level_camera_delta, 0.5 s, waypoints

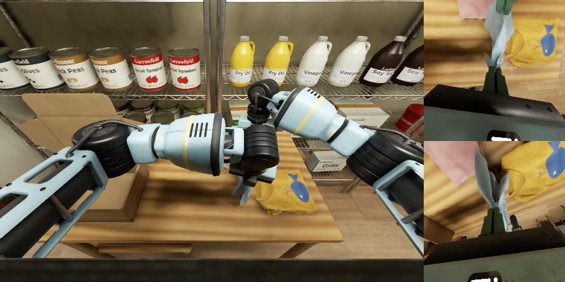R 136 431 400, -6 98 -19, 96 1 -29, 2. L 111 435 283, 7 96 27, 96 1 -29, 3. Base. Head 0 44. Camera 1438, 0 69 72, 100 0 0

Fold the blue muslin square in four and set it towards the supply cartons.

R502512492498472491499 L525510485498472492502 B500500500 E500500
